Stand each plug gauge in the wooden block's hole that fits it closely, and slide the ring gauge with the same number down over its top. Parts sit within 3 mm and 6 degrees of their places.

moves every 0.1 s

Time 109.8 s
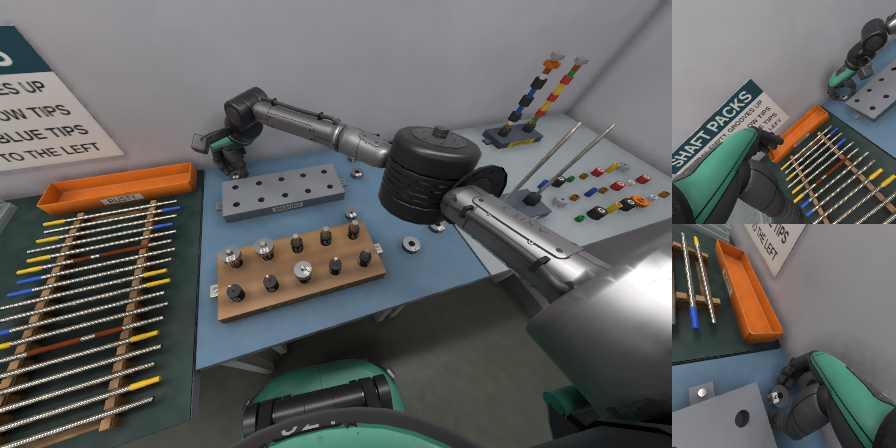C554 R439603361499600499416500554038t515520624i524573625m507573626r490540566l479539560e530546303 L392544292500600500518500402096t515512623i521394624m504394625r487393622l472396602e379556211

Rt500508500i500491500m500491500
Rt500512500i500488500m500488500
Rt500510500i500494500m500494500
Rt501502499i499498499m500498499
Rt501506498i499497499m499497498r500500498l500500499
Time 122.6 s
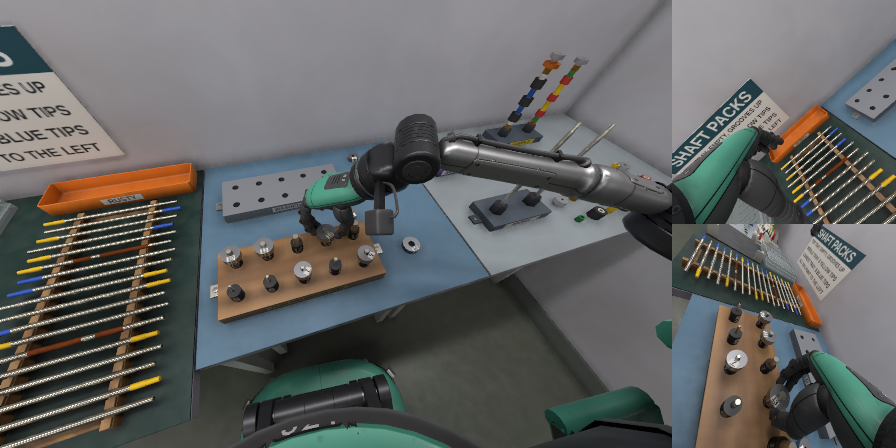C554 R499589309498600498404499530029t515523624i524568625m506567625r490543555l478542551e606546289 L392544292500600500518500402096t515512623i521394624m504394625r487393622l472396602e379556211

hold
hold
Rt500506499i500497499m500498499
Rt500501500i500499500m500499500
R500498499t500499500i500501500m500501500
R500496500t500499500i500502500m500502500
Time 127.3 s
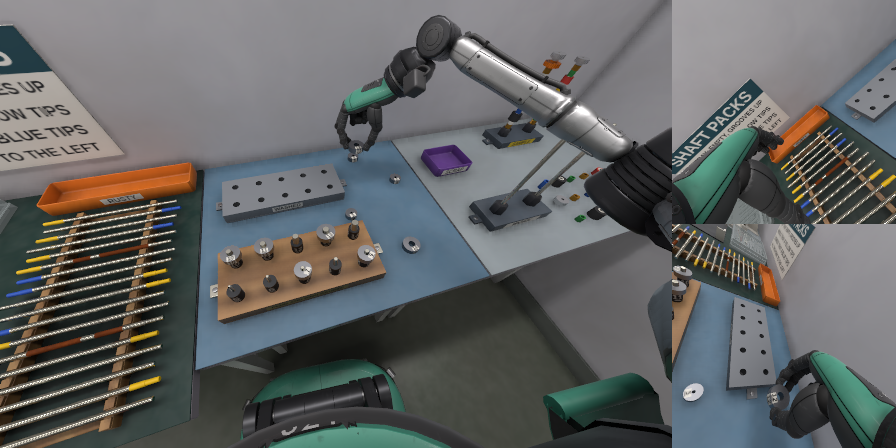C554 R513576359499600499405500530028t514524624i524567626m506567626r490540557l479541552e597542297 L392544292500600500518500402096t515512623i521394624m504394625r487393622l472396602e379556211

R475497452t501511498r500501499l500501499
R475500452499500501500
R475500452
R475500452r500502499
R475500452e499498501
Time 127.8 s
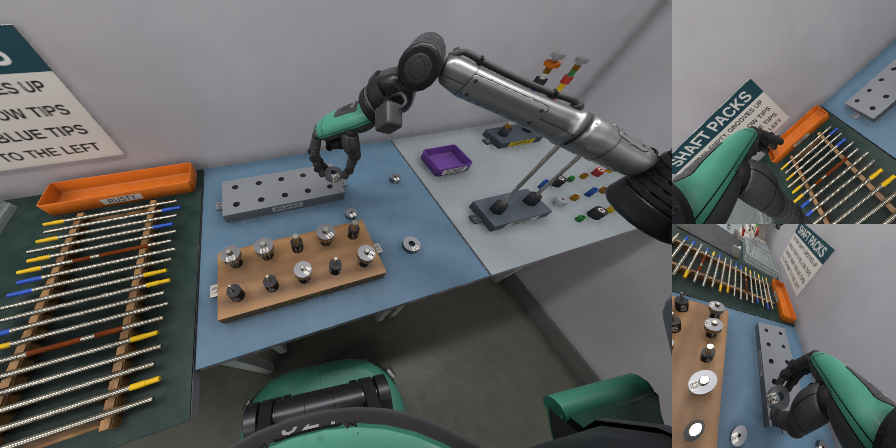C554 R501576334499600499405499530028t514524624i524567626m506567626r490542556l478542551e600542294 L392544292500600500518500402096t515512623i521394624m504394625r487393622l472396602e379556211

R475500453e496497503
R475500453
R475502453
R477506457
R483511468499500501500
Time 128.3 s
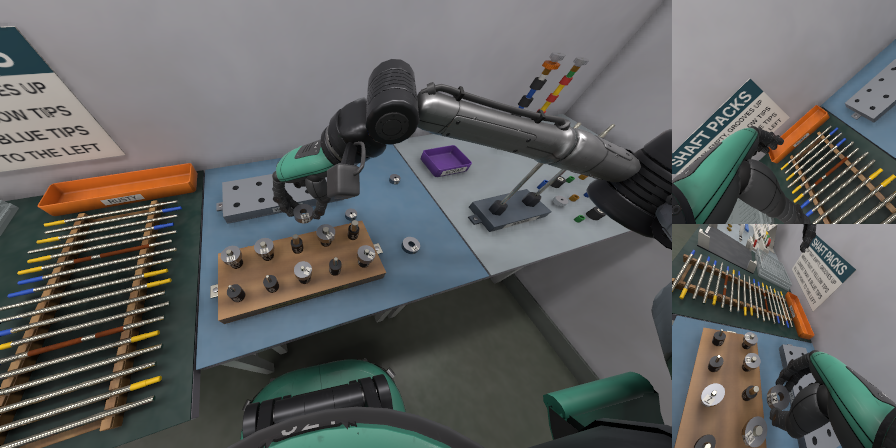C554 R488577310498600499405499530028t514524624i524567626m506567626r490543556l478542551e596542298 L392544292500600500518500402096t515512623i521394624m504394625r487393622l472396602e379556211

R491515481
R497511492
R499504497
hold
hold
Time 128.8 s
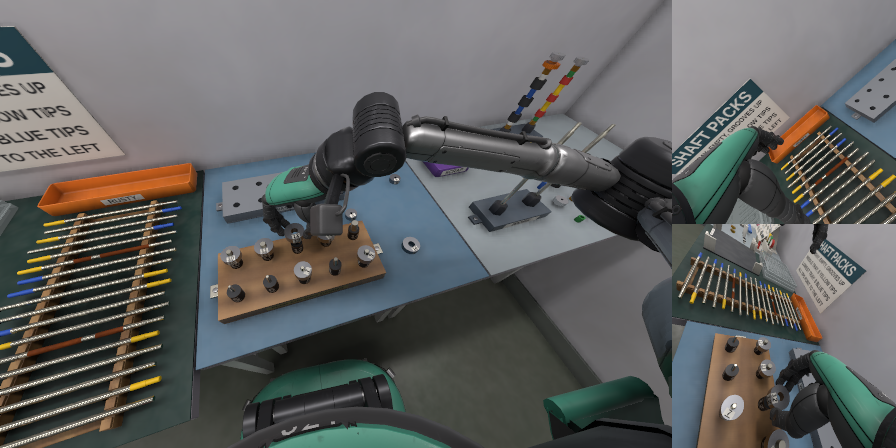C554 R486581304498600498405498530028t514524624i524567626m506567626r490543556l478542551e595545298 L392544292500600500518500402096t515512623i521394624m504394625r487393622l472396602e379556211

R500502501
R499506502
R499508502
R499508502
hold
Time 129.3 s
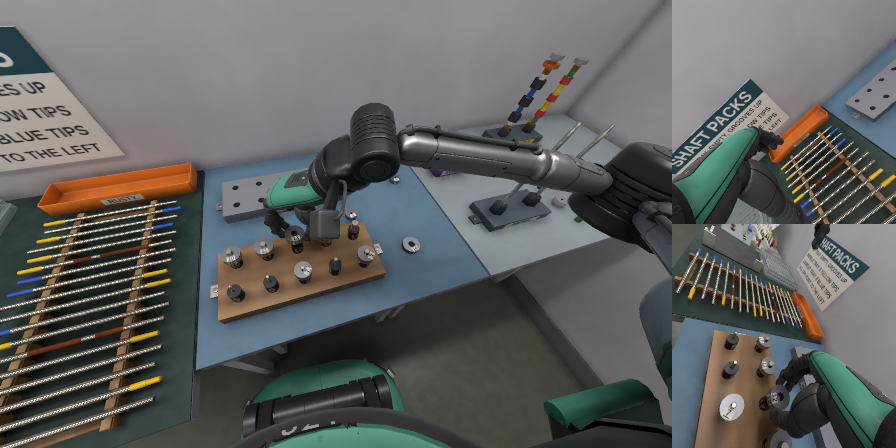C554 R485585305498600497405499530028t514524624i524567626m506567626r490543556l478542551e594546298 L392544292500600500518500402096t515512623i521394624m504394625r487393622l472396602e379556211

hold
R500499500
hold
R500501500
R500505499
R501509499
R501509499
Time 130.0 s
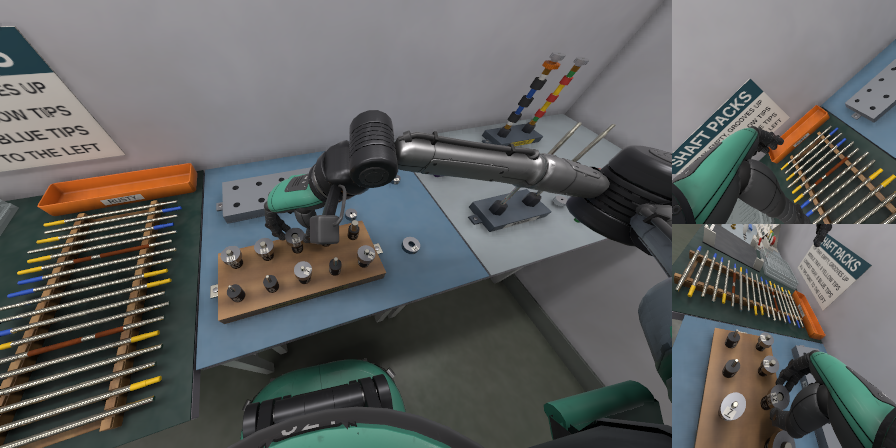C554 R485587305498600498405498530028t514524624i524567626m506567626r490543556l478542551e594547297 L392544292500600500518500402096t515512623i521394624m504394625r487393622l472396602e379556211

R500507500t502511498i499493498
R500504500
hold
hold
Rt501509499i499495499m500496499
R500499500t500503500i500498500m500499500
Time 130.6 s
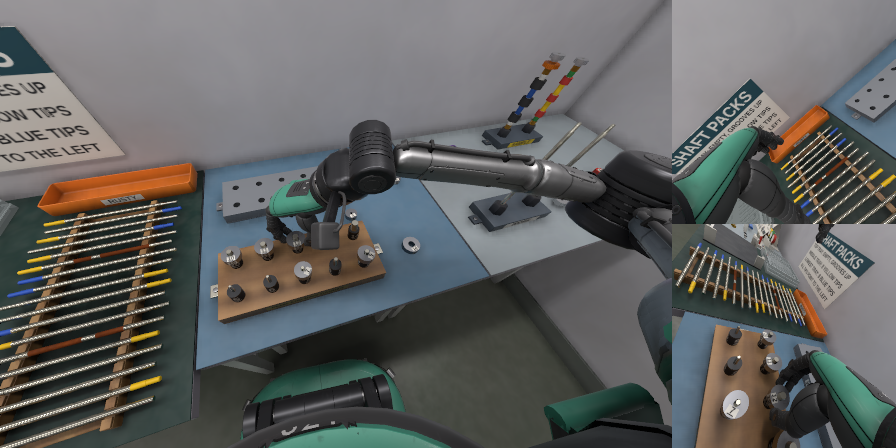C554 R485589305498600498405498530028t515523625i524567625m506566626r490543556l478542551e595548297 L392544292500600500518500402096t515512623i521394624m504394625r487393622l472396602e379556211

R500498500t500499500i500501500m500501500
R500496500i500501500m500501500
R501486501t500498500i500502500m500502500
R502476505t500498500i500502500m500503500e501486503
R507474519501500499500t500495500i500507500m500507500r500499502l500499501
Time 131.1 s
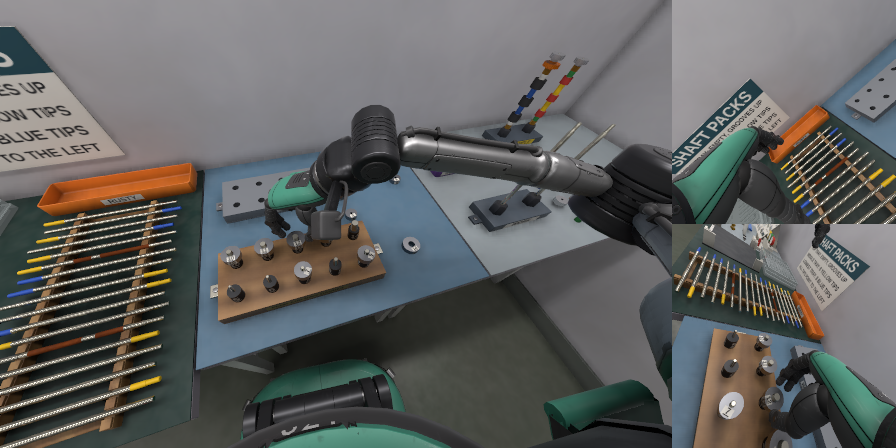C554 R486584306498600498405498530033t514521625i524569626m506569626r490543556l478542551e595546298 L392544292500600500518500402096t515512623i521394624m504394625r487393622l472396602e379556211

R513478534t500491500i500511500m500511500r500498504l501498503
R518487544501500499500t501494500r500499503l501497504
R520494549r500499506l500499505
R520499549502500500500
R520500549l500500503
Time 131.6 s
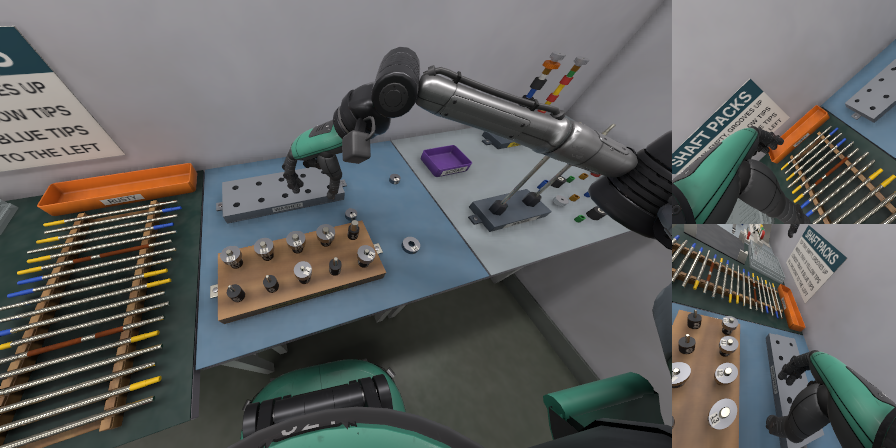C554 R494577328499600500405499530051t515514625i524580626m506580626r490541563l478539557e597542297 L392544292500600500518500402096t515512623i521394624m504394625r487393622l472396602e379556211

R520500549502500499500r500500502
R520500549r500500502l501500502
R519499549502500499500e493496505
R519499548r500500501
R519499548502501499500
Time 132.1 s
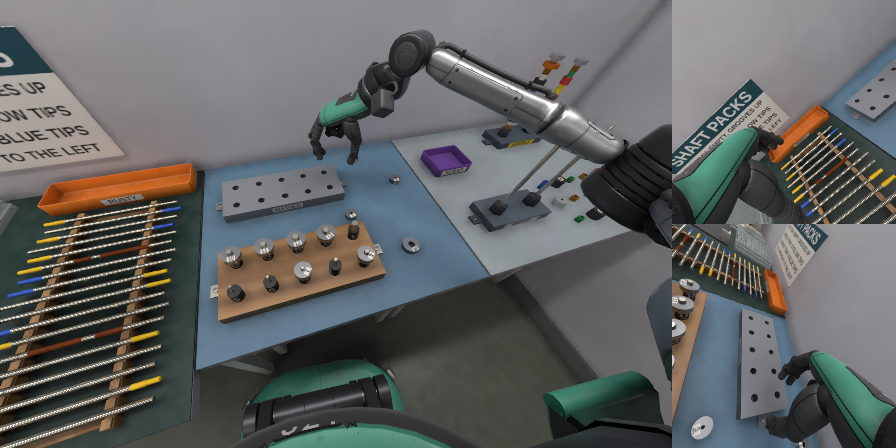C554 R504578354500600502404499530052t515513625i524580626m506580626r490541565l479539559e594542299 L392544292500600500518500402096t515512623i521394624m504394625r487393622l472396602e379556211

R519500548
R520500549502500499500
R519502548
R518510545502500500500
R516521539503500499500
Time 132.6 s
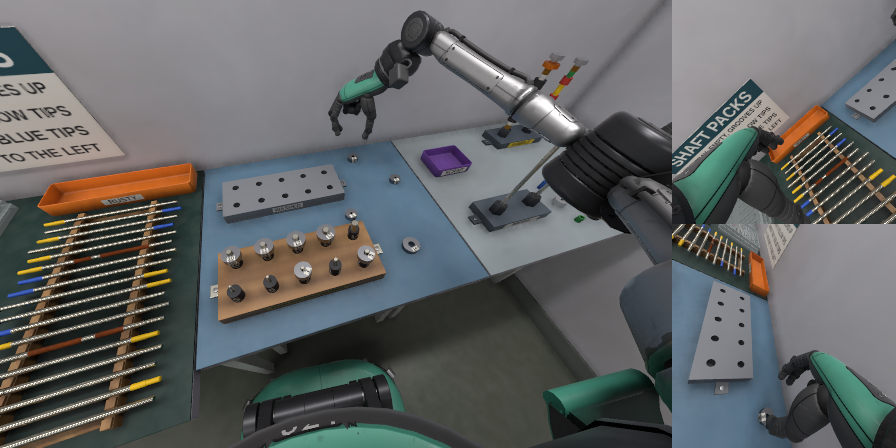C554 R513579379500600504404499530052t515513625i524580626m506580626r490541566l479539559e583542304 L392544292500600500518500402096t515512623i521394624m504394625r487393622l472396602e379556211

R510535524
R504543509e494513500
R501540501
R501528500
R499515500
